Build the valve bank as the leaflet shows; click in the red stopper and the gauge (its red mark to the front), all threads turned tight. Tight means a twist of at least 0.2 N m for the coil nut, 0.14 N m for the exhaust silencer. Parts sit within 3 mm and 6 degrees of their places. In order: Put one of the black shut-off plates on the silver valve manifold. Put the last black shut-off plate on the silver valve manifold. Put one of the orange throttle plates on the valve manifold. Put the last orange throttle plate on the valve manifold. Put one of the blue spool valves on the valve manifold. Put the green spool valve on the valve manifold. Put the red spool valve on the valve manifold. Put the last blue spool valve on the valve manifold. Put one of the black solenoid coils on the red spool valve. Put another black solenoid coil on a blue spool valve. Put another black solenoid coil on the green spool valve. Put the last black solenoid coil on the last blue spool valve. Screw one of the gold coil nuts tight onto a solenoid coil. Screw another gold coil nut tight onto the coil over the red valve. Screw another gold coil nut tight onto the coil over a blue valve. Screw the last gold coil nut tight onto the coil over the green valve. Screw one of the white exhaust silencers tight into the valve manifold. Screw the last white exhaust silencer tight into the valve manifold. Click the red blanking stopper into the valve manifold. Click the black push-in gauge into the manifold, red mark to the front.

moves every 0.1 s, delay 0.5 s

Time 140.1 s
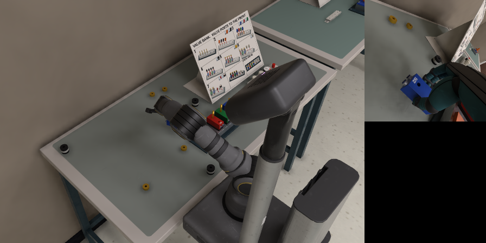C546 R490781523500600500533500594024t513522604i519559605m507559605e507693435

R512468508501453501500
R514470504501452501500
R517473499500450501500
R518476495500450502500
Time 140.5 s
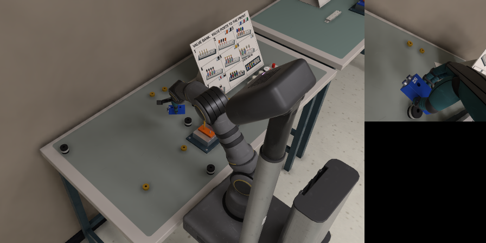C546 R493768529501600499481501598024t513522604i519559605m507559605e527681442

R521481490499450502500
R523485486499450502500
R525490482499449501500
R527493479499449501500t504530487
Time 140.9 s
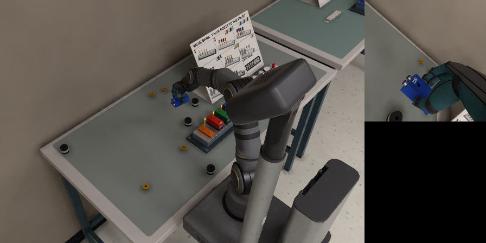C546 R497759531502600501434501575024t512522604i521559605m506559605e546679448

R529497476498450501500
R531500473498450501500
R533505471498451500500
R533509470498452500500
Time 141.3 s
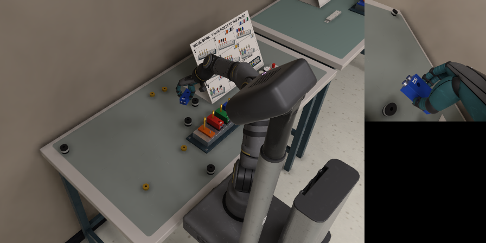C546 R505753527501600502404501527024t512522604i521559605m505559605e557682453

R530513472498456500500
R526516476498463500500
R519519482498473499500
R512520488499483499500
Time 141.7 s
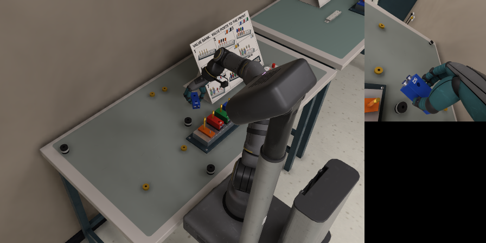C546 R515753519500600502404501471024t512522604i521559605m505559605e563685457

R506515493499491499500
hold
hold
hold
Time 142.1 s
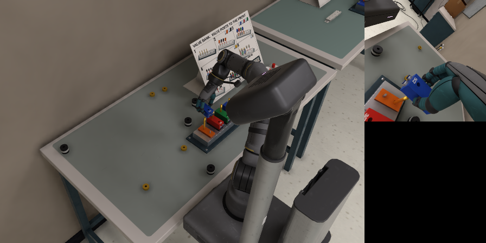C546 R524757511499600501426500433024t512522604i521559605m505559605e565688459

hold
hold
hold
R499500500
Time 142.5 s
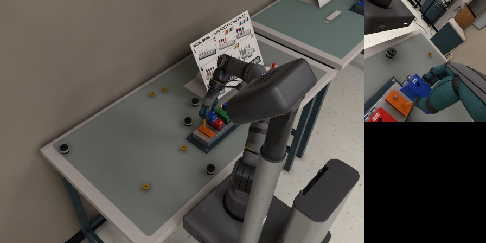C546 R526761509500600500432500427024t512522604i521559605m505559605e565689460

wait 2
R499500500
R499501501499500500500t505530487i497483495m499485494
R499503501
R499505501
R500506501
R500506500
R500505500
hold
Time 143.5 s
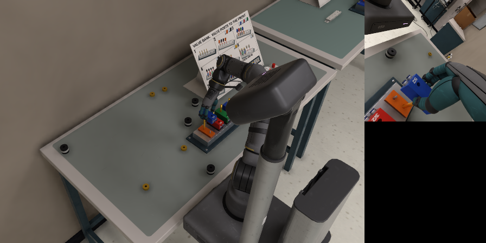C546 R525762509500600500432500427024t513522604i520559605m505559605e565690461

hold
hold
hold
R500506501500499500500
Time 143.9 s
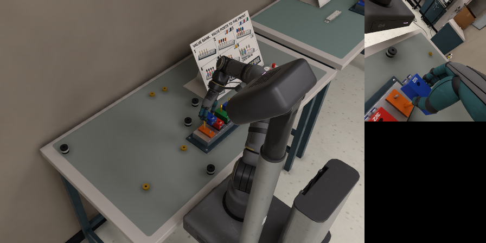C546 R525764509500600499432500427024t514522604i519559605m505559605e565690462

R500515501500498500500
R499525501499497500500
R499531500499496500500
R499531500t502530487i498482494
R500527500500497500500
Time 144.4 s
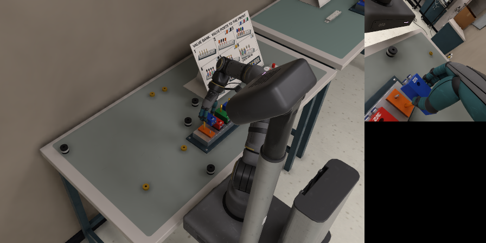C546 R525765509500600499432500427024t514522604i519559605m505559605e565691462

R500520500
R500516500
hold
hold
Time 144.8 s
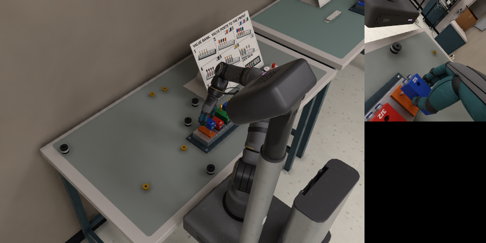C546 R525774509500600498435499424024t514522604i519559605m505559605e565695466

hold
R500500500
hold
hold
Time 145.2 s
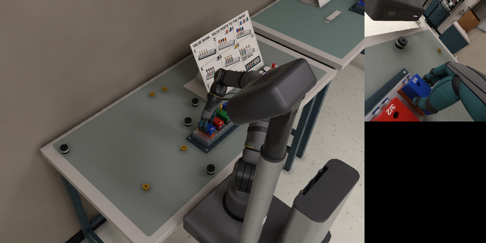C546 R525780509500600498436499423024t513522604i519559605m505559605e565698468

Rt501516495i500491498m500492497
R499499500t501500500i500499500m500499500
Rt500499500i500501500m500501500
Rt500499500i499502500m500502500
Rt500499500i500502500m500502500
Rt500498500i500503500m500503500
Rt500497500i500504500m500504500
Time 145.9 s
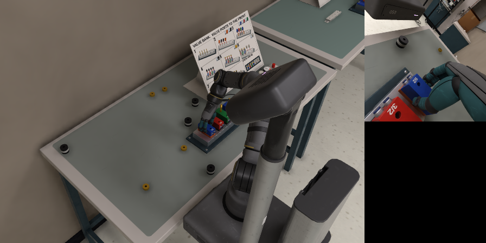C546 R525780509500600499436499423025t513522604i519559605m505559605e565698468

Ri500502500m500501500
R500495501t500497500i500499500
R500486501i501499500m500499500
R500473500
R500460500
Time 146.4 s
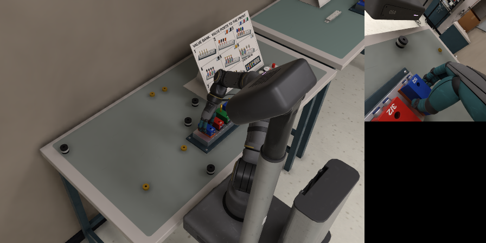C546 R525780509500600499436499423031t513518604i519563605m505562605e565698468

R499456500500501500500
R498459502500504500500
R494470507500510499500
R490482513500519499500
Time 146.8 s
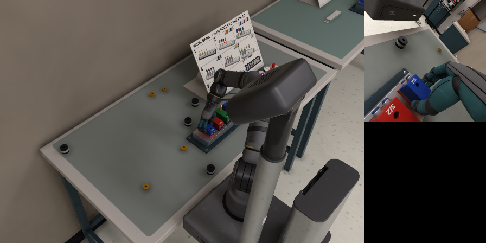C546 R525778510500600499436499423035t513516604i519563605m505563605e565696467

R484493520500529499500
R479501525500538500500
R476507529501544500500
R475512531501547500500
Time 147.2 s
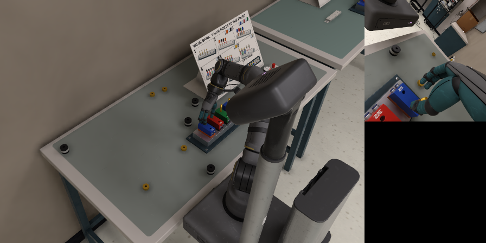C546 R525765510500600499434499425035t513515604i520563605m505563605e564691463

R475517530501548500500
R476521529501548500500
R477525525501548500500
R479528522501547500500
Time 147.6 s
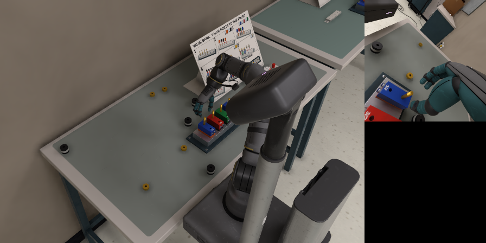C546 R519762516501600499413500450035t513515604i520563605m505563605e563690462

R482530517502543500500
R486531512502538500500
R490529508502529500500
R494526504501520500500
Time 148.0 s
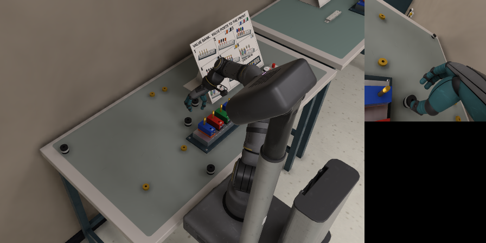C546 R511768526501600498400501502035t513515604i520563605m505563605e561689462

R497519502501511500500
R499512500
R499505500
hold
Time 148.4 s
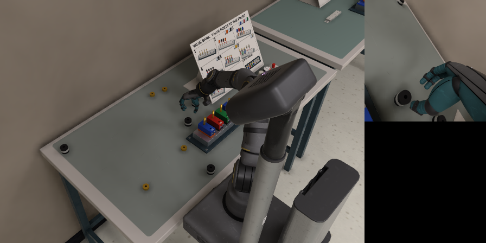C546 R505777531500600499412501548035t513515604i520563605m505563605e556688461

hold
hold
R501508498t500497500i500503500m500503500
R503516496t500496500i500504500m500504500
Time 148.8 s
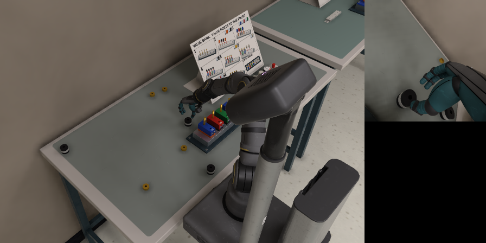C546 R504783532500600500420500559035t513515604i520563605m505563605e555690463

R503523496
R502523498
R500517499
hold
hold
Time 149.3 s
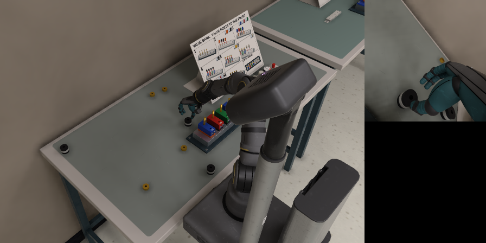C546 R504785532500600500420500559038t513514604i520565605m505564605e555690464

hold
hold
R500500500500501500500t500507500i500494500m500495500
Rt500512500i500489500m500489500
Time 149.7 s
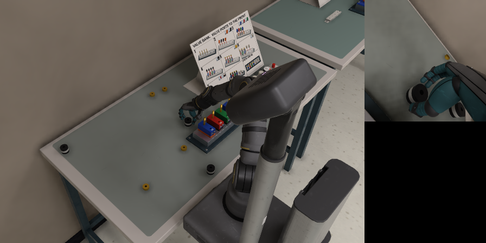C546 R505792531500600500420500559043t513512604i520567605m505567605e557694466

Rt500504500i500496500m500496500
Rt500508498i500497499m500496499
Rt501516495i499493498m500493497
Rt501517496
Rt501511498m500494499
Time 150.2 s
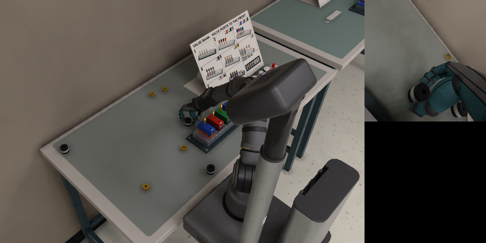C546 R505792531500600500420500560033t513517605i520562605m505562605e557694466

R500498500t501513497i499492498m500493498
R501491500t502516495i499491498m500492497
R503481500t502517495m500492497
R508467501t502518495i499490498m500491497
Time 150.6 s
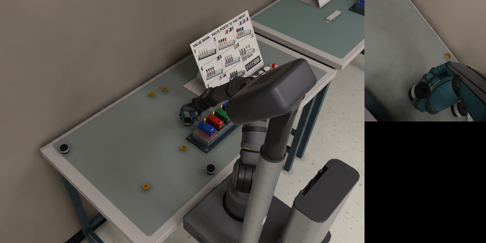C546 R505792531500600500420500560024t513522603i520559605m505559604e557694466

R515454501500502500500
R524444501500503500500t502521493i498488497m500490497
R531439499500504500500t502524491i498487496m499489496
R540442493499502500500m499488496
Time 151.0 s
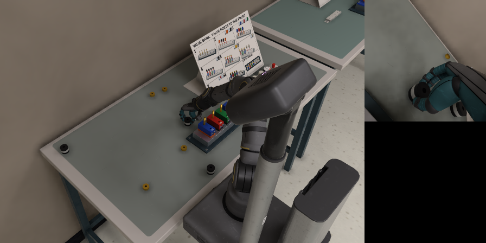C546 R505790531500600500420500560024t513522604i520559605m505558604e557692465

R545450485499500500500
R545465479499498500500
R540479477500496500500
R529495481
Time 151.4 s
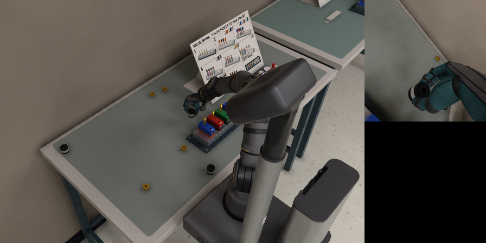C546 R512773531500600500422500562023t513523604i520559605m505558605e557684456

R518504487
R509507493
R503504497499499500500
hold
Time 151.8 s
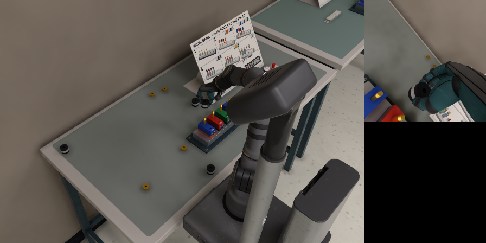C546 R526760525500600500421500562023t513523604i520559605m504558605e560677443

R500500500
hold
hold
hold
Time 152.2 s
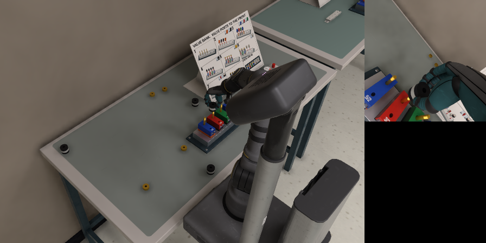C546 R531761522500600500420500560023t513523604i520559605m504558605e561676441

hold
R501501501501500500500
R502503501501500501500
R502506500
R501507500
R500507500
R499505500
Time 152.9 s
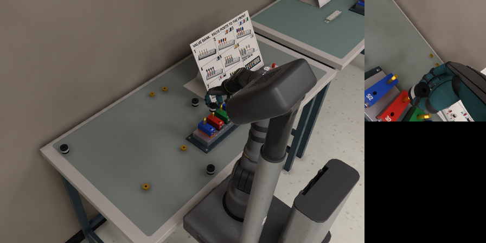C546 R531761522500600500420500560023t513523604i520559605m504558605e561676441

hold
hold
R500500501
hold
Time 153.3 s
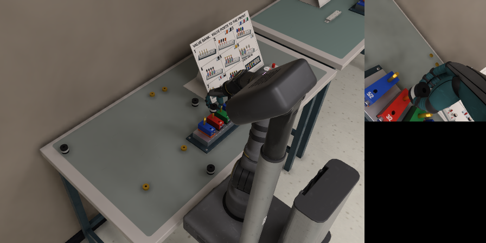C546 R531763522499600500420499559023t513523604i520559605m504558605e562676442

hold
hold
R500501500
R500507500
R500513500
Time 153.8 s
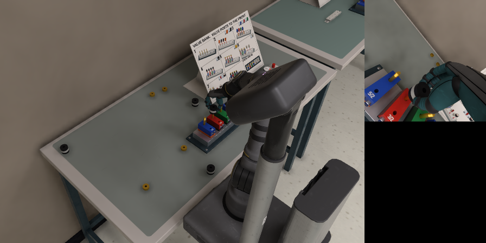C546 R531764522499600500420499559023t513523604i520559605m504558605e562677442

R499518500
R499519500
R499518500
R500515500
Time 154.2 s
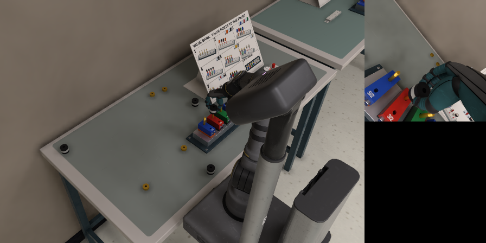C546 R531765522499600500420499560023t513523604i520559605m504558605e562677443

R500509500
hold
hold
Rt502523492m501489496
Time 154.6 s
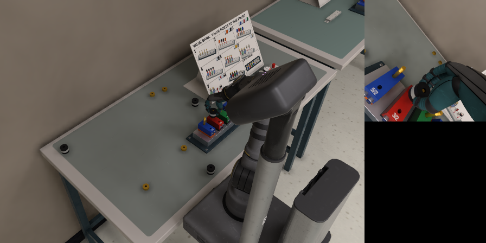C546 R531771522499600500420499559023t513523604i520559605m504558605e564678446

hold
hold
Rt501512497i499494499m500494498
Rt500501500i499500500m499500500
Rt500499500i500501500m499501500
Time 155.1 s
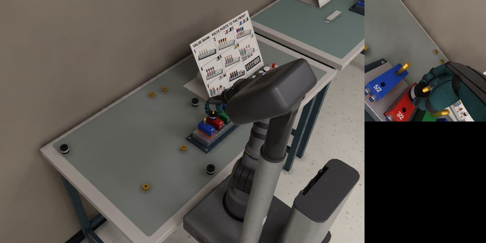C546 R531773522499600500420499559023t513523604i520559605m504558605e565679447

Rt500499500i500502500m499501500
R500500501t500499500i500502500m500502500
Rt500498500i500503500m500503500
Rt500493500i500505500m500506500
Ri500504500m500504500
Rt500495500i500501500
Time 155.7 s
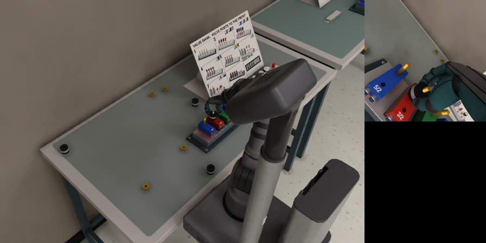C546 R531773522499600500420499559027t512520604i520561605m505560605e565679447

R499497500t500497500i500501500m501502500
R499488500t500497500i500502500m501502500
R499477501
R499469503m500501500
R497468509500501500500
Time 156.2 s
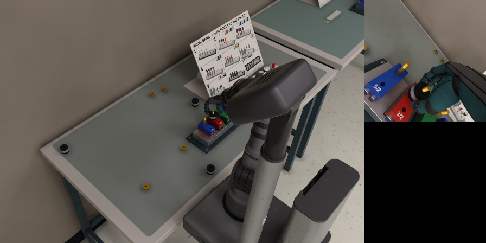C546 R531773522499600500420499559038t512515604i520565605m505565605e565679447

R491476524500503500500
R484487541500505500500
R476501559500508500500
R471513570500510500500
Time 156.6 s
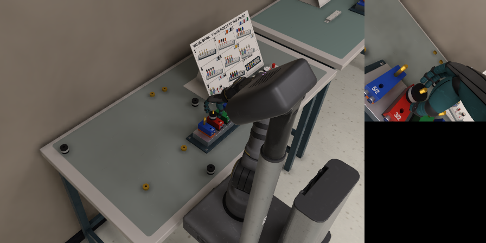C546 R531769522499600501420499560042t512512604i520567605m506567605e563677444

R468526575500512499500
R468535572500513499500
R470543561501513499500
R474545547501512499500
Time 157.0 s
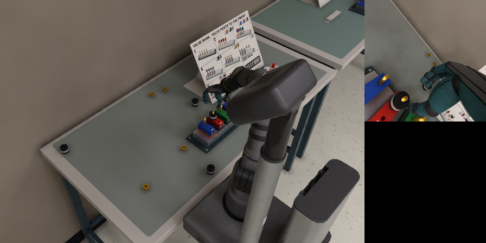C546 R528761530499600500422499562043t512512604i520567605m505567605e561680450

R482541530
R489533517501505500500
R496520507
R499510502
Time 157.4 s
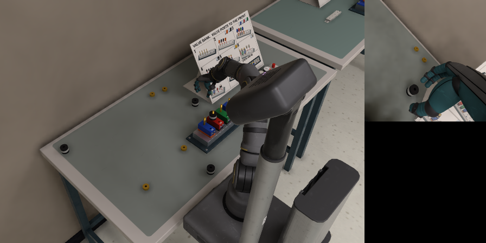C546 R518769554500600499431501572043t512512604i520567605m505567605e553696468

hold
hold
hold
R500501500
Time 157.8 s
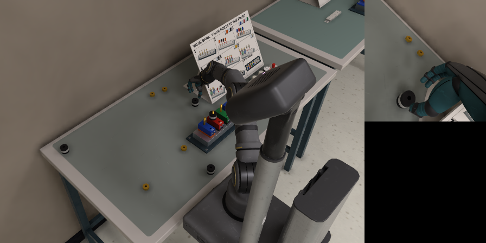C546 R512782564500600499437501578043t512512604i520567605m505567605e548707475

R502508498
R503517496
R503523496
R502523497
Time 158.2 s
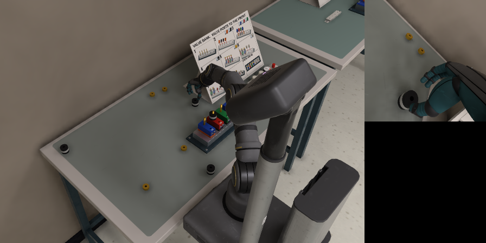C546 R512784564500600500438500578043t512512604i520567605m505567605e548707475

R500516499
R500509500
hold
hold
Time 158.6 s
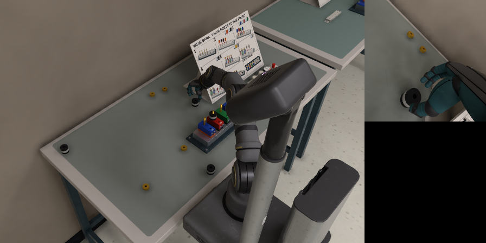C546 R513788563500600500438500578043t512512604i520567605m505567605e549708476

hold
R500499500500501500500t500503500i500497500m500497500
Rt500509500i500492500m500492500
Rt500512500i500488500m500488500
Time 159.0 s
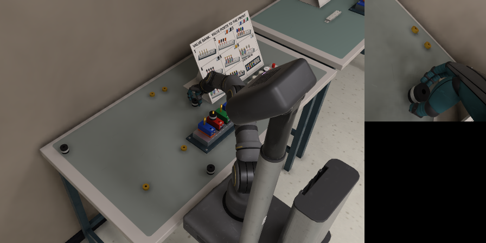C546 R513792563500600500438500578043t512512604i520567605m505567605e549710477

Rt501507499i500497499m500497499
Rt500499500i500499500m500499500
Rt501507498i499496499m500496498
Rt501517496i499490498m500490497
R500498500t503526491i498486496m499486495
R501490498m499488496
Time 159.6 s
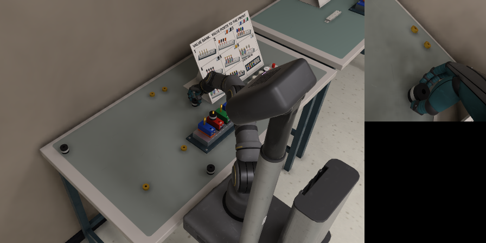C546 R513792563500600500438500579027t512519605i520559605m505559606e549710476

R504478495501499500500t502525491m499488496
R513463487500498500500i499487497
R524452478500497500500m500487495
R537445471
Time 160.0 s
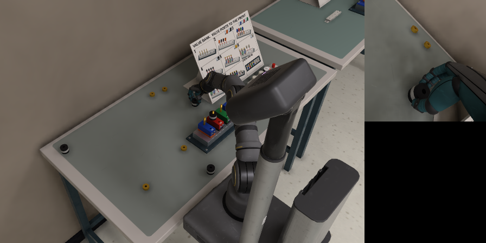C546 R513792563500600500438500579024t513521604i520558605m506557605e549710476

R548443467
R556445467500501500500t501522492i498489496m500488495
R561451468499502500500t501521493i498489497m500489496
R559463471t501520494i498490497
